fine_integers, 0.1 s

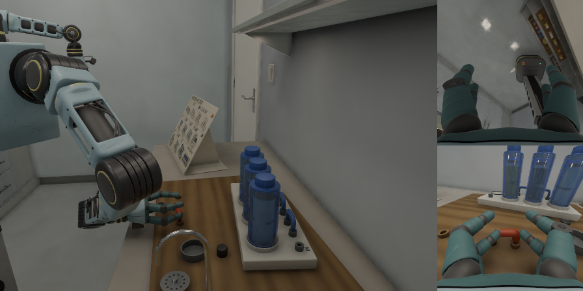R 268 -363 60, 75 -66 -6, -65 -75 9, 48, tips 18 -32 131, 19 32 131, -19 24 129, -19 -24 129. L 448 320 325, 0 0 -100, 0 -100 0, 112, tips 19 66 131, 19 -66 131, -19 -66 131, -19 66 131. Base. Camera -249 -842 470, 79 52 -32, 55 -84 0
26829,-36323,5952,18635,-6084,17043,4804,1835,-3195,13110,1857,3229,13095,-1857,2353,12867,-1857,-2387,12888,44765,31951,32484,31410,18,-21,11170,1858,6611,13104,1857,-6614,13101,-1857,-6613,13101,-1857,6613,13101,0,0,0

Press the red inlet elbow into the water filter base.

26831,-36328,5945,18633,-6089,17047,4811,1835,-3208,13108,1857,3247,13090,-1857,2553,12967,-1857,-2587,12988,44775,31945,32484,31407,17,-15,11170,1858,6611,13104,1857,-6614,13101,-1857,-6613,13101,-1857,6613,13101,-4,12,1
